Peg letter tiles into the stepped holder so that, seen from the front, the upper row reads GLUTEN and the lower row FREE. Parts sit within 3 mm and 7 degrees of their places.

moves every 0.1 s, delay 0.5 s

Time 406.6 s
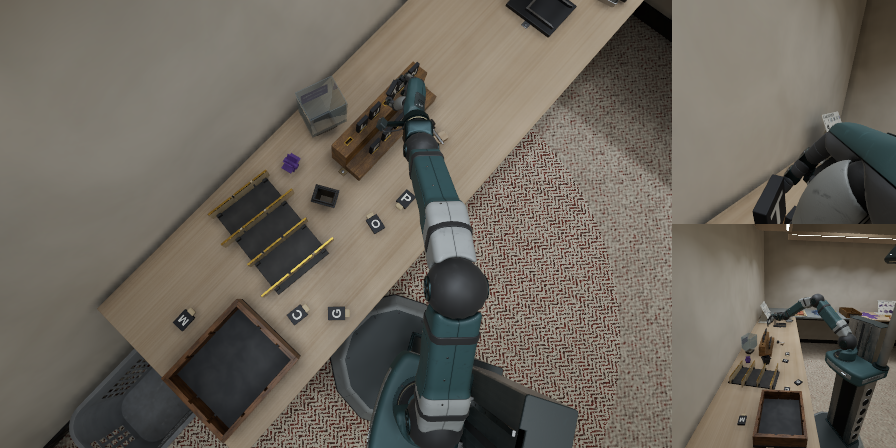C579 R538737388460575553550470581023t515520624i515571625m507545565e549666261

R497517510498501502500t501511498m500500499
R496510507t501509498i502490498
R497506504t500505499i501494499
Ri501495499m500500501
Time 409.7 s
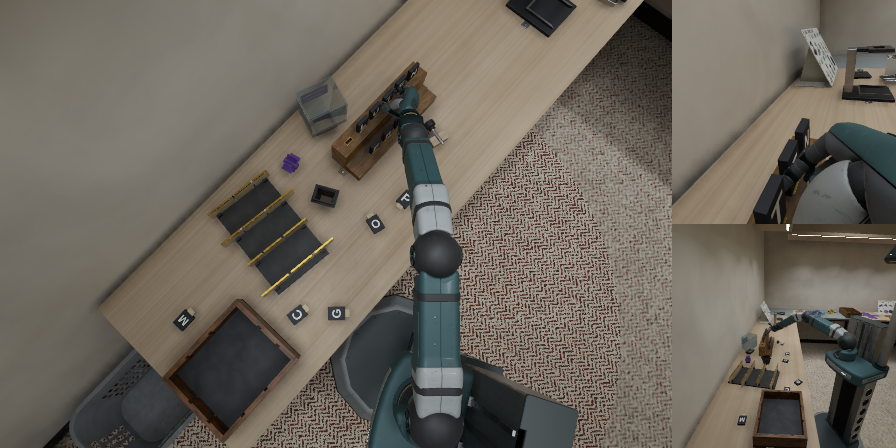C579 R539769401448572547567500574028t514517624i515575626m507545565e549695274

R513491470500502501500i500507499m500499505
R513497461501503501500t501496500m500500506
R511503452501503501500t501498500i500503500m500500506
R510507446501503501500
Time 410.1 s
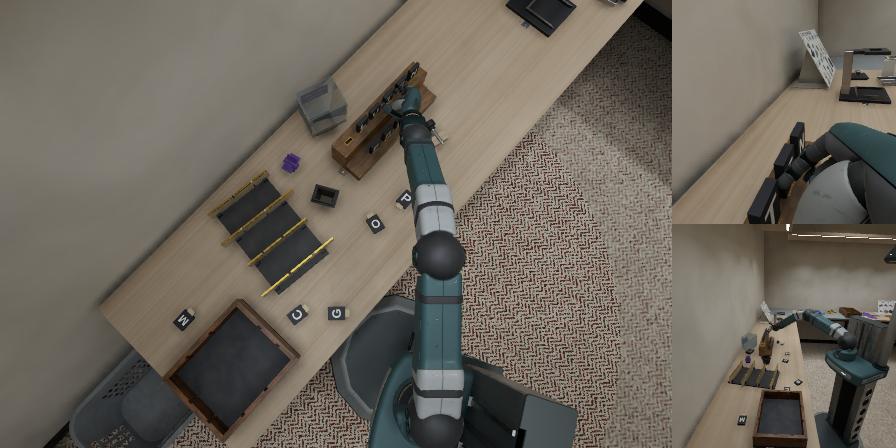C579 R541766398449572547568500573031t514515624i515577626m507545565e550689272

R509510443500503501500m500500503
R509511442500503501500
R508511442501503501500
R506510444501503501500
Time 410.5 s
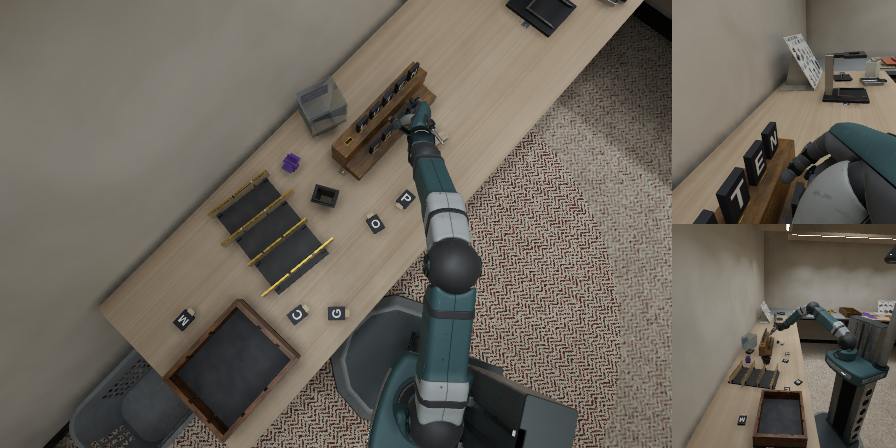C579 R547764382450570551571500571039t515510624i515584625m507544571e553673265

R505509450501502501500
R504508458500502501500
R502506470500501501500
R501504481500501500500
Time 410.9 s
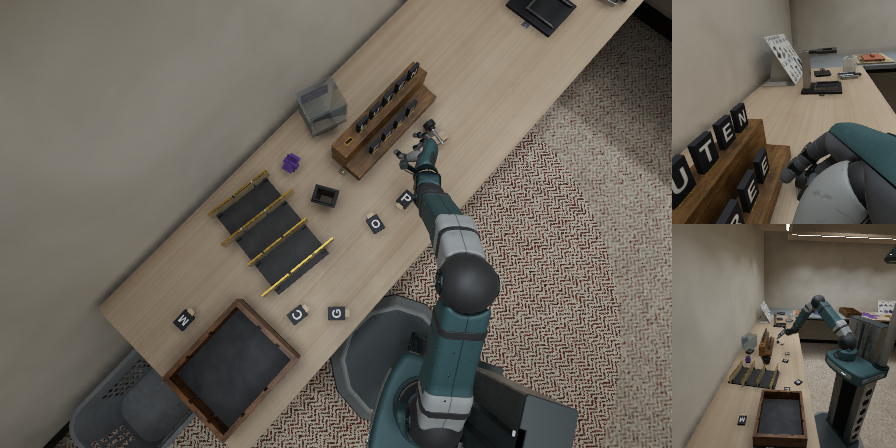C579 R551768357451568554574500567040t515509624i515585626m507544574e555662258

hold
R500501498
hold
R499500500
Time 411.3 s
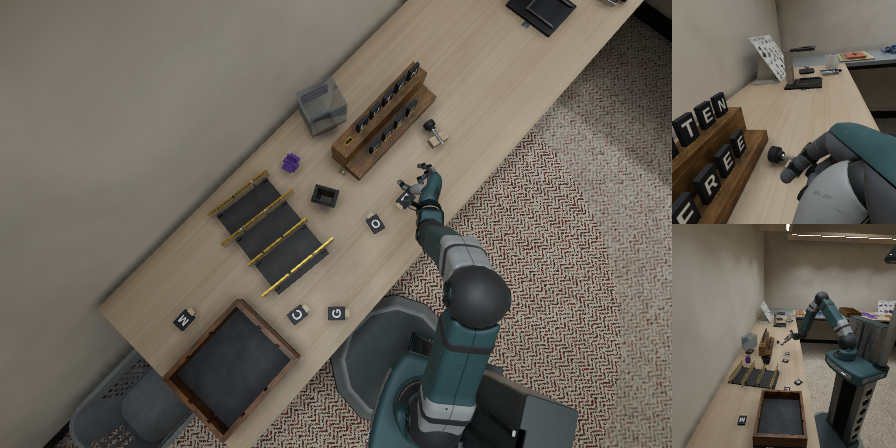C579 R554771338452567557576500565040t515509624i515585626m507544574e556658253

hold
hold
hold
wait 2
B496500501
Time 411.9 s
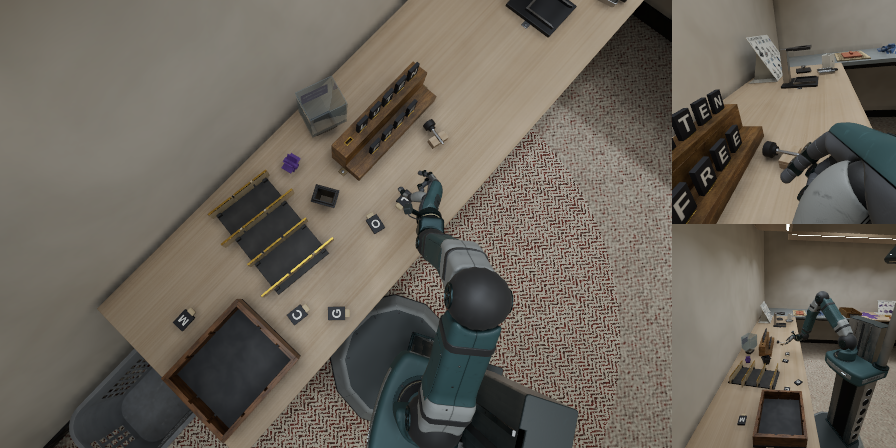C579 R554772336452567557576500565040t515509624i515585626m507544574e556657253

B485500504
B470500507
B457500508
B448500509
B444500511
R499500500 B446500512
B453500512
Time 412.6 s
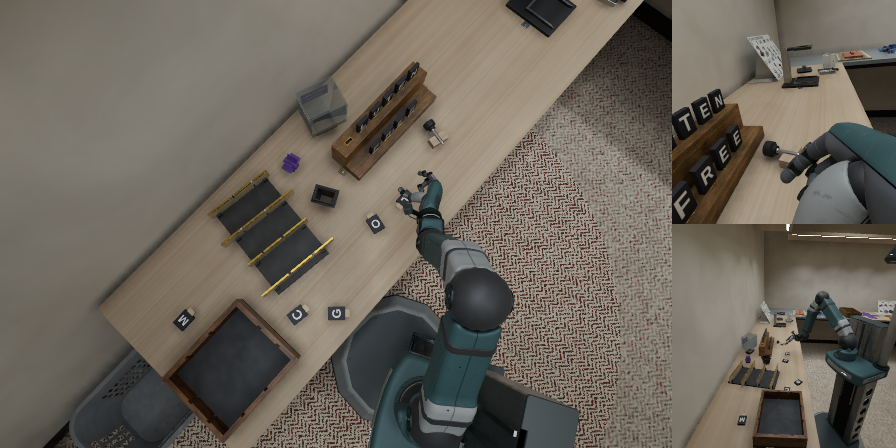C579 R555772335451567556575500566040t515509624i515585626m507544574e561657251

R499500501500500500500 B464500509
R498501501 B478500506
B492500504
B500500509
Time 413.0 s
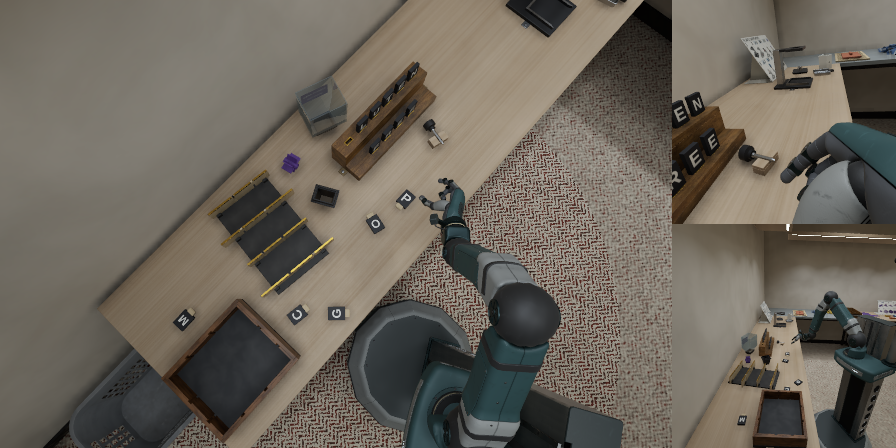C579 R573772328449567554573500568040t515509624i515585626m507544574e581657245

R499500500 B502500520
B501500532
R500499499 B500500542
B500500551
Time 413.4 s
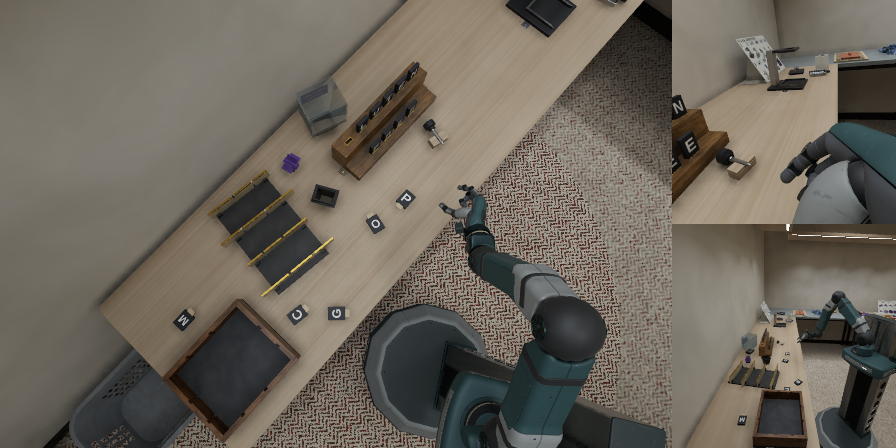C579 R583772325448567553572500570040t515509624i515585626m507544574e591658242

R499500500 B500500559
B500500566
B500500572
B500500575
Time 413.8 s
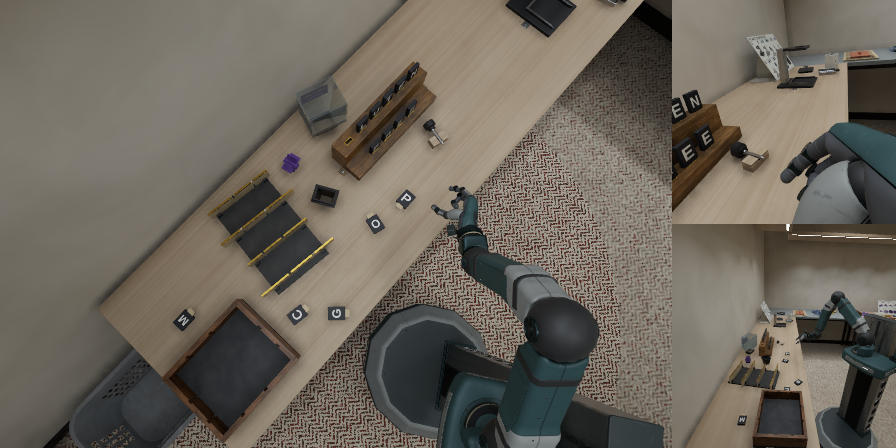C579 R573772323445567550567500574040t515509624i515585626m507544574e584658241

R499500500 B500500577
B500500578
B500500577
R500500499 B500500574
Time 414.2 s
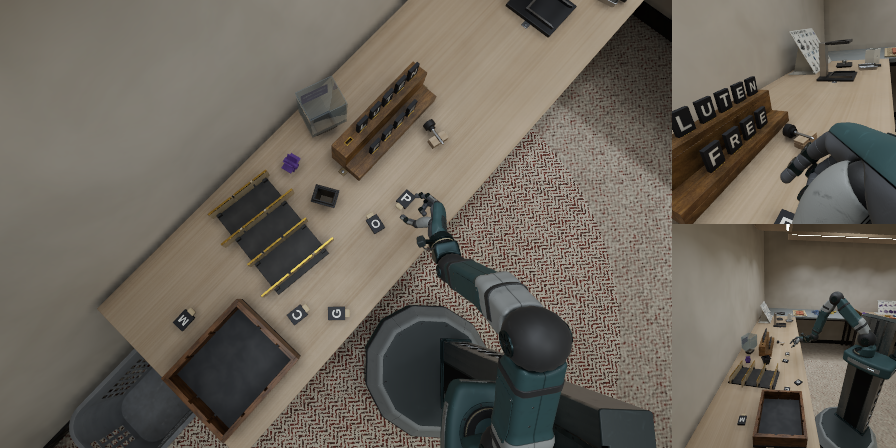C579 R546772315436567538552500586040t515509624i515585626m507544574e572658236

B500500569
B500500563
R500500500 B500500555
B500500547
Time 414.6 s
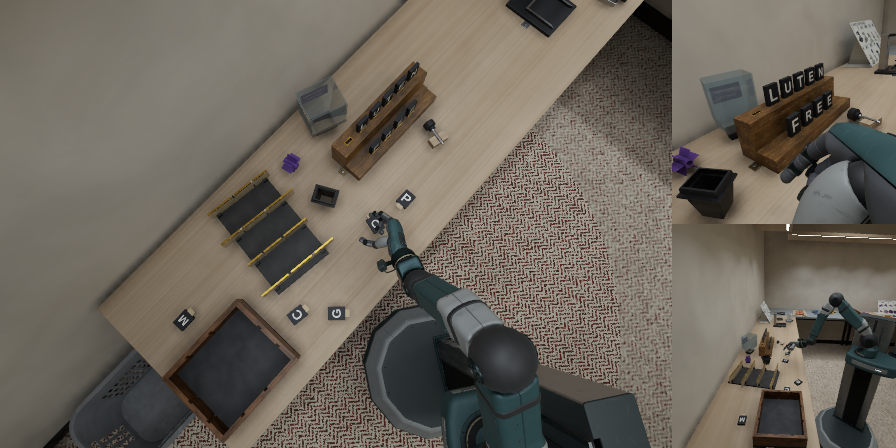C579 R515772297429567522530500595040t515509624i515585626m507544574e559658227

B500500537
R500500500 B500500526
R500500501 B500500515
R501500501
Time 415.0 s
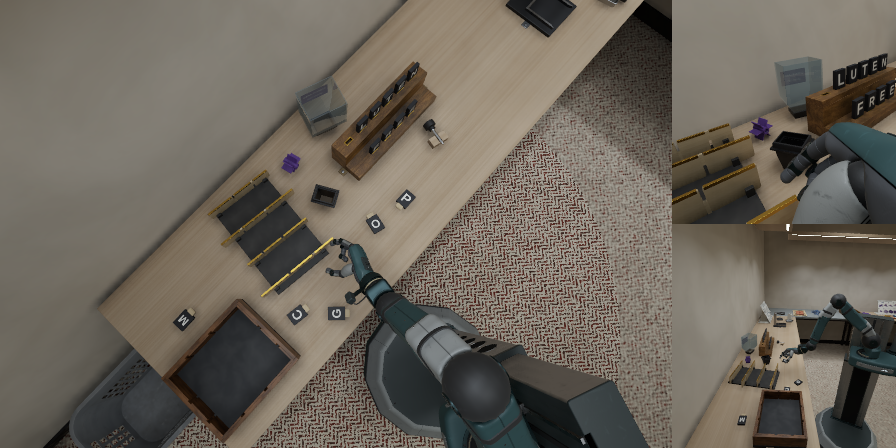C579 R492772277426567507510500599040t515509624i515585626m507544574e551658217

hold
hold
hold
R505503496
